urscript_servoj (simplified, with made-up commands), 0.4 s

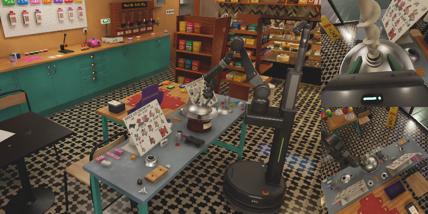R joints -1 40 97 77 52 54, 527 161 224, 29 77 -57, 94 -35 0, 74. Torso joints 531. Base. Camera 262 2199 1093, 26 -87 -41, -96 -29 0
servoj([-0.0097, 0.6977, 1.6894, 1.3442, 0.9054, 0.9502])
rq_move(82)
set_torso([0.531])
set_base([0.000, 0.000, 0.0000])

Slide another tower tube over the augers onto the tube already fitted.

servoj([0.1569, 0.6006, 1.7351, 1.2171, 1.0293, 0.9716])
rq_move(92)
set_base([0.000, 0.000, 0.0001])
